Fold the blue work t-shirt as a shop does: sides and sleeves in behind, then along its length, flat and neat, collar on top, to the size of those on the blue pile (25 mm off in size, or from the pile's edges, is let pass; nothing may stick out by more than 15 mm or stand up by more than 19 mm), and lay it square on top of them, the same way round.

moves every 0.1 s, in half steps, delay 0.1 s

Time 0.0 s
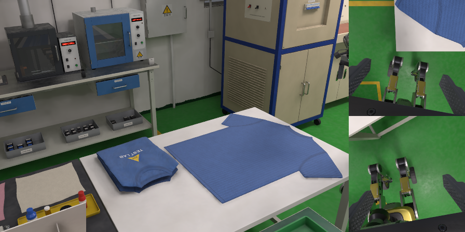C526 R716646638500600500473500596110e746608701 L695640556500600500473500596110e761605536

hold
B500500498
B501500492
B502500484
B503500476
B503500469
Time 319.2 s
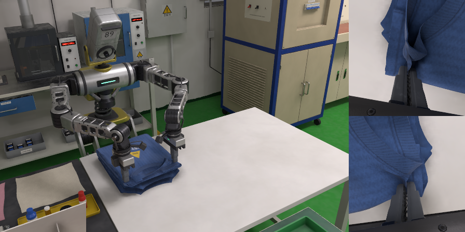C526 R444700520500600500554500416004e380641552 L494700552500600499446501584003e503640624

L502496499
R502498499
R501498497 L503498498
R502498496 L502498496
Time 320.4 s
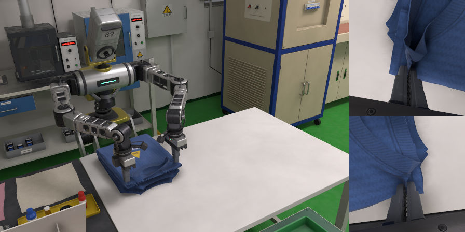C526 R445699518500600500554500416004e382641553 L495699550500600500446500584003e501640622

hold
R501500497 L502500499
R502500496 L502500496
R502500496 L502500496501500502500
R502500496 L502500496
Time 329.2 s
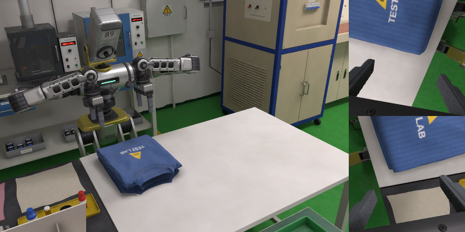C526 R410660572504600494554493416100e342622551 L460660605504600494446507584100e518619646

R509536480503500501500
R514552473504500502500 L500502500
R514560470504500502500
R513570471504500502500
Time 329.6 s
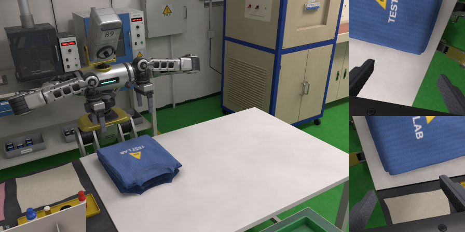C526 R411666569503600496554495416100e342626550 L460660605503600494446507584100e518619646

R509576473504500502500
R507574477
R508568483501500502500e502526499
R504558488503500501500e500518500
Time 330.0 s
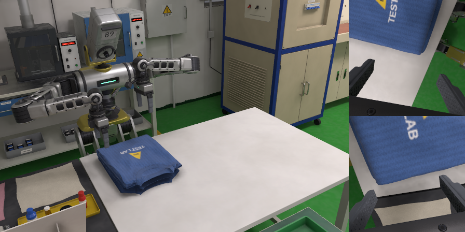C526 R414684562501600499554498416100e343635549 L460660605503600494446507584100e518619646

R502548492
R500528496
hold
hold
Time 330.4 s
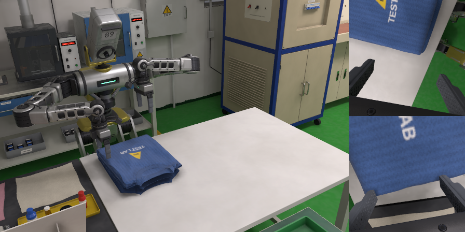C526 R415692561500600500554500416100e343638550 L460660605503600494446507584100e518619646

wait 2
R500502500
R500506500
R500510500
R500510500
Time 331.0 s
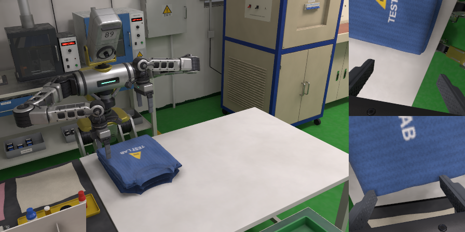C526 R415692561501600500554500416100e343638550 L460660605503600494446507584100e518619646

R500510500
R500508500
R500508500
R500510500
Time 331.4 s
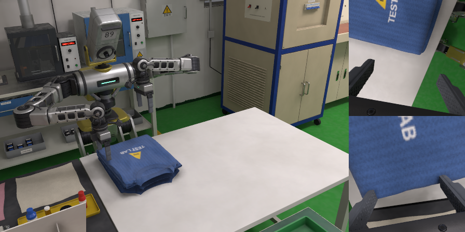C526 R415694561501600500554500416100e343639550 L460660605503600494446507584100e518619646

R500510500
R500508500
R500508500
R500510500
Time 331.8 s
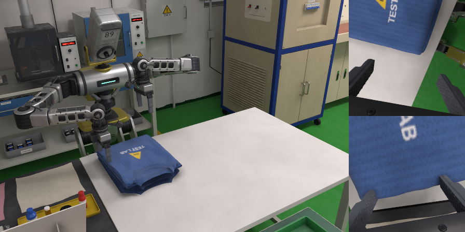C526 R415696561501600500554500416100e343640550 L460660605503600494446507584100e518619646

R500510500
R500510500
R500510500
R500510500
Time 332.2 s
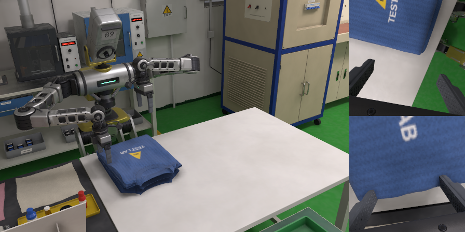C526 R415698561501600500554500416100e343641550 L460660605503600494446507584100e518619646

hold
R500504500
hold
hold
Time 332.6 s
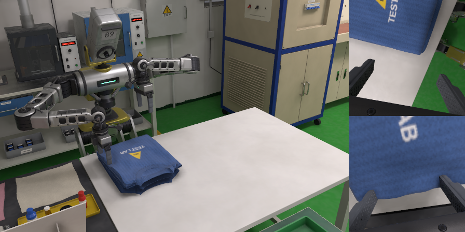C526 R415700561501600500554499416100e343641550 L460660605503600494446507584100e518619646

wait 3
R500502500
R500504500
hold
R500504500501500502500
R500504500
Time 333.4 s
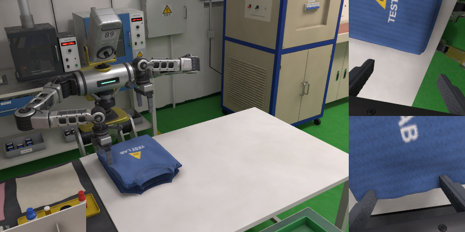C526 R415700561501600500554499416100e343642550 L460660605503600494446507584100e518619646

R500504500
R500504500
hold
R499506498
hold
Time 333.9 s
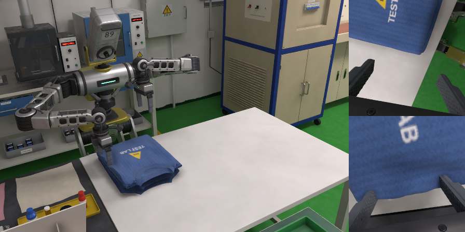C526 R415701561500600500554500416100e344642550 L460660605503600494446507584100e518619646

hold
R500484500
R498466501
R497452499
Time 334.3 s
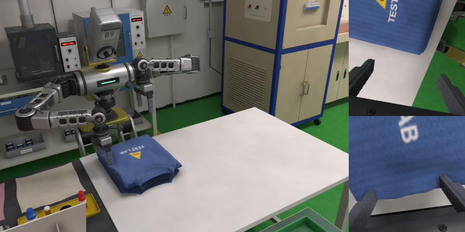C526 R415700561500600500554500416100e344641550 L460660605503600494446507584100e518619646

R500444500499502498500
R499434503497502499500
R499428506497500499500
R498426508496500498500
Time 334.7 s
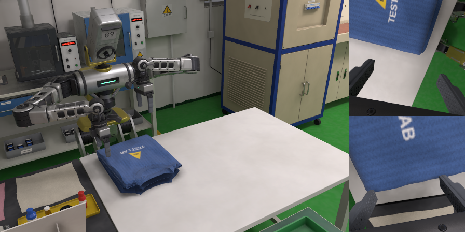C526 R414688561500600499554499416100e343636549 L460660605503600494446507584100e518619646

R497426511496500498500
R498432513
R498440513497500499500e504462502
R497450511e504470502
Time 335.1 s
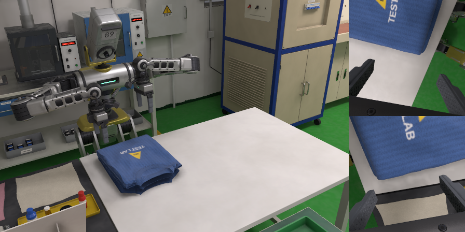C526 R414671564502600497554496416100e344628550 L460660605503600494446507584100e518619646

R497460511499500498500e499476503
R500478507e501488502
R499492503
hold
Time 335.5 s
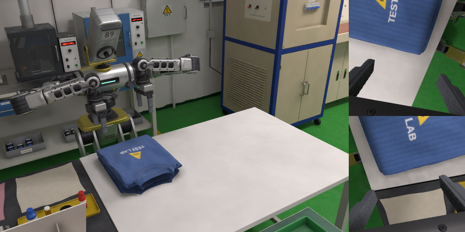C526 R413664566503600496554495416100e344624550 L460660605503600494446507584100e518619646

hold
R514518473 L510522486
R528534447501500502500 L520546476503502501500
R533546439504500502500 L523558472505502504500
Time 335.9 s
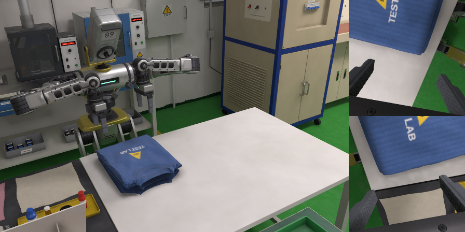C526 R414665564503600496554495416100e344625550 L461661604504600494446507584100e518620646

R529548449504500502500 L519558474505500504500
R521550459 L515558479
R517552466501498502500 L513560483503500501500
R513556475 L510560489504500502500
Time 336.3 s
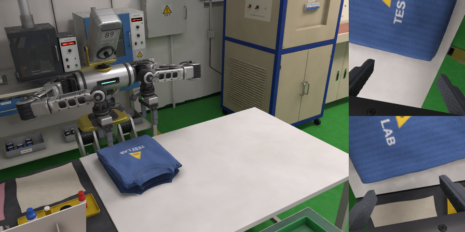C526 R421675553501600498554498416100e349631549 L465674598501600498446503584100e519628646

R508558486501500502500 L506562494
R503562493 L502564499e502526499
R501562497e500514500 L499562498500500500500e500524500
R500548500e498518501 L499550498
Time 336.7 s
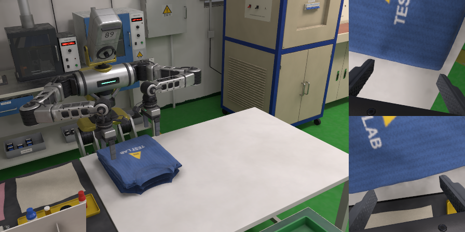C526 R423687549499600499554500416100e351636548 L467687597500600500446501584100e520635646

R500532500e498518501 L500534500
R500526500 L500526500
R500526500 L500524500
R500526500 L500524500
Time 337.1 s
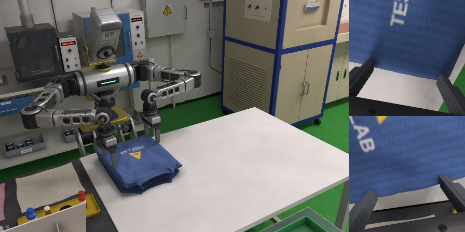C526 R423696549500600499554500416100e351640549 L466696597500600500446500584100e520639646

R500524500 L500524500
R498514501 L500516500
hold
R500502500
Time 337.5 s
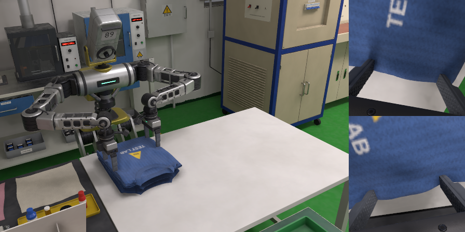C526 R423700549500600499554499416100e351642549 L466700597500600500446501584100e519641646

R500498500 L500496500
R500480500 L500478500
R500460500 L500460500
R502456499 L502456499
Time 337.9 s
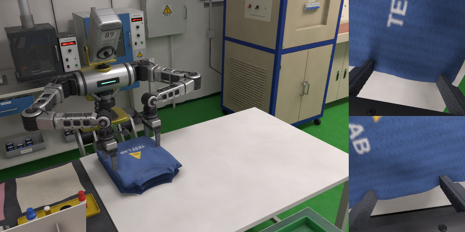C526 R423699549500600499554500416100e351641549 L466699597500600500446500584100e519640646

R502464496 L504462495
R513472483 L512472481
R520478468 L519480467
R523490462 L524490459
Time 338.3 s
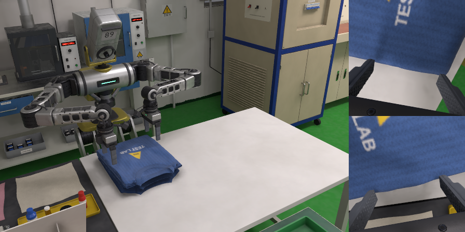C526 R424690547500600499554499416100e353637548 L468690594500600499446501584100e519636645

R523500465 L524500459
R523512465 L522512463
R521522466 L519522467e493506488
R513526480500500500500 L512526478e495506492
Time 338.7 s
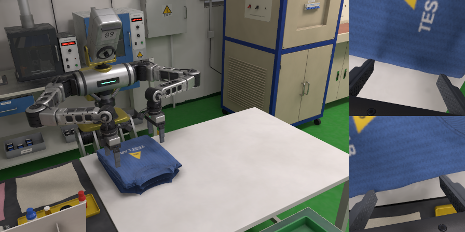C526 R429690540500600499554500416100e357638548 L473690587500600500446500584100e518636643

R504526495 L505526492e499506498
R500526500e498510501 L500526500
R500524500e500502500 L500524500
R500526500 L500526500
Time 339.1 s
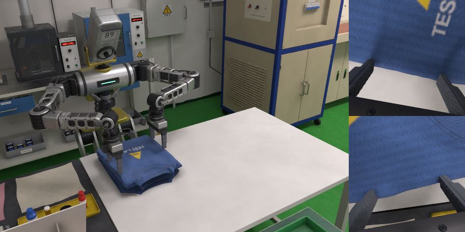C526 R430696537500600500554500416100e359640548 L474696584500600500446500584100e518638642

R500526500 L500526500
R500514500 L500514500
hold
hold
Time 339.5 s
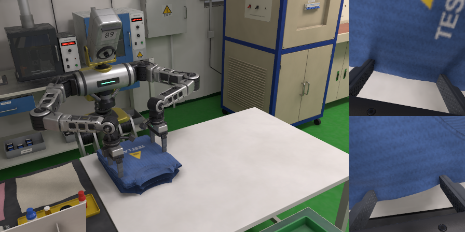C526 R431700537500600499554500416100e360641549 L474700584500600500446500584100e517640642

R500498500 L500496500
R500476500 L500474500
R500452500 L500450500
R500438500 L500440500
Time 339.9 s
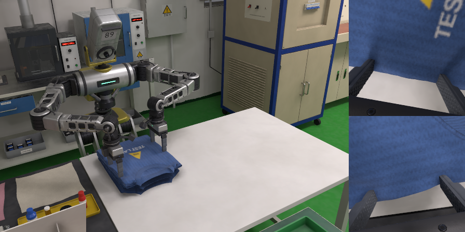C526 R431699537500600500554500416100e359641548 L474698584500600500446500584100e517639642

R499438503499500498500 L500440500
R497440507496500498500 L501440497497500499500
R495442510 L501440497496500498500
R492442517497500499500 L501442497496500498500
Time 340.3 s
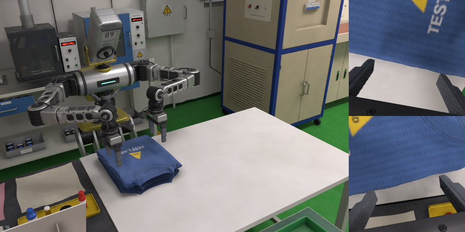C526 R430684538501600498554498416100e358634548 L474684584501600498446502584100e518632642

R489442521496500498500 L500444496496500498500
R486444527e482472502 L501444494
R484444531498500497500e483466503 L501446494498500497500
R484446536496500498500e483472503 L502446492496500498500
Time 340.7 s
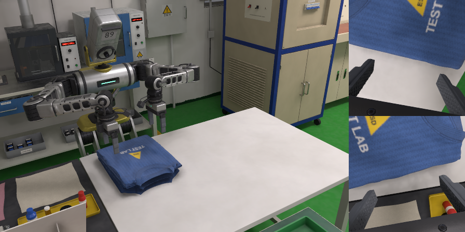C526 R428673542502600496554495416100e356630548 L475673583502600496446504584100e517628642

R482452535e486476504 L502452492496500498500
R489470523e492484503 L502468496
R495490508500500500500e496498500
hold
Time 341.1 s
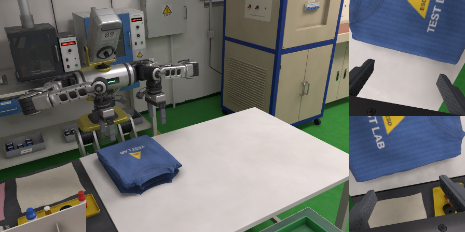C526 R424663549503600494554493416100e352624549 L475663582504600494447507584100e516623641

hold
R492494514 L492494514
R482486528 L483486529
R473478540 L477480543
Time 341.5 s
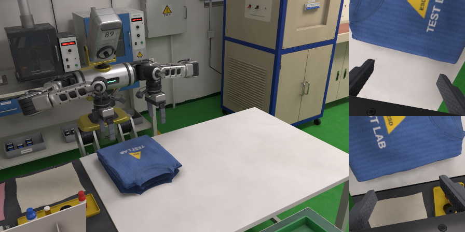C526 R423663551503600494554493416100e351624549 L474662584504600494447507584100e517622642

R468476548 L473476547e505480516
R464474553 L470474554
R462470556e469470510 L467472561
R463470554e468464513 L469472559501498502500
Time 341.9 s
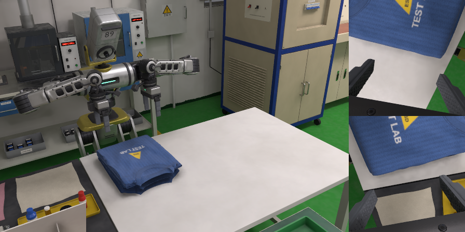C526 R417658560504600493554492416100e347622550 L469658593504600493447508584100e517619645

R467474549503500501500e472470512 L472474553
R471478541 L475480544e497470514
R476482534 L479484534502500499500e496460517
R487490520 L489490521
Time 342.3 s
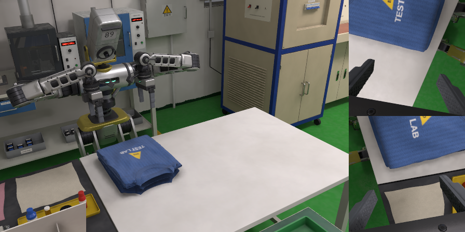C526 R410652570504600494554493416100e341616552 L462652604504600494446507584100e518615648

hold
hold
hold
hold
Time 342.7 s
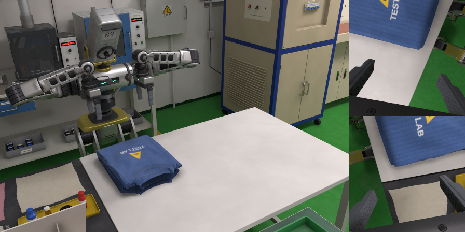C526 R408651572504600494554493416100e340615553 L461651606504600494446507584100e517611649

hold
hold
hold
hold
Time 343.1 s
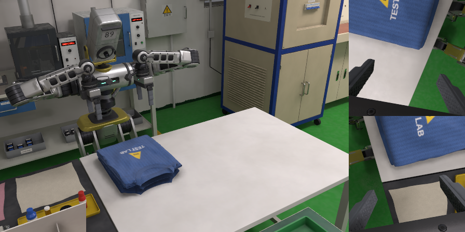C526 R408651572504600494554493416100e340615553 L461651606504600494446507584100e517611649

hold
hold
hold
hold
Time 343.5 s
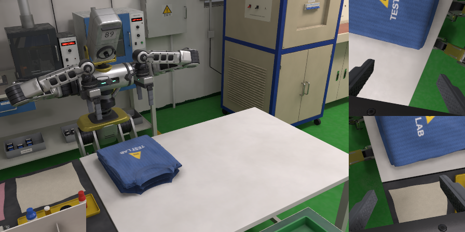C526 R408651572504600494554493416100e340615553 L461651606504600494446507584100e517611649

done
